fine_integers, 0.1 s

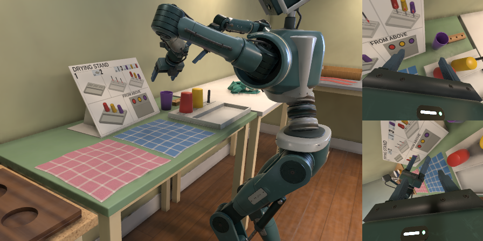R 454 -17 302, 40 60 -69, -24 -66 -71, 76. L 533 82 197, 62 -34 -70, -49 -87 -1, 88. Base. Camera -258 1165 436, 51 -80 -31, -84 -54 3
45431,-1679,30163,-23131,4953,-3784,7597,53305,8241,19708,26489,-6964,11100,8785,0,0,0

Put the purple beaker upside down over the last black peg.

45227,-1916,32838,-21686,6921,-3327,7597,55070,3839,18045,26009,-7682,11085,8785,-11,-7,-1
